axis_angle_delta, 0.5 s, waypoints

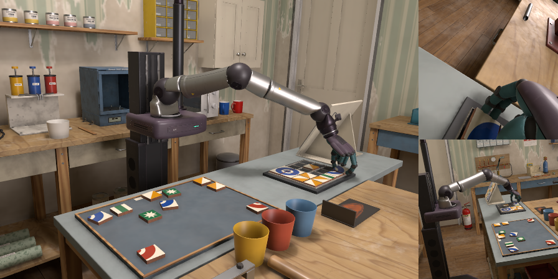R 681 394 894, -9 13 -99, 100 0 -9, 42, tips 16 18 124, 24 75 125, 6 75 125, -10 43 56, -22 42 51. Base. Camera 1239 -850 1311, -71 66 -24, 68 73 3

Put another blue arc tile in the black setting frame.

position: 0.1 -0.1 -0.5; rotation: -0.84 -0.54 0.00 6.7; gripper: 4.5; thumb: 0.0 -0.3 0.0; index: 0.0 0.2 0.0; middle: 0.0 0.2 0.0; ring: 0.0 0.0 0.0; little: 0.1 -0.1 0.1
